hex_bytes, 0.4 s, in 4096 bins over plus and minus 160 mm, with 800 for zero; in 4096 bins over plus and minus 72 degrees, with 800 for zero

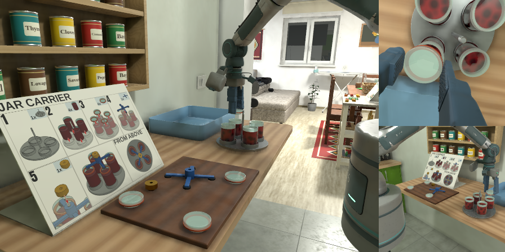R 181 228 1152, 1 100 0, -58 1 -82, 56. Base. Camera 361, 0 25 97, 100 0 0

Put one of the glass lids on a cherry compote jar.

80380C81183980180180C800800800
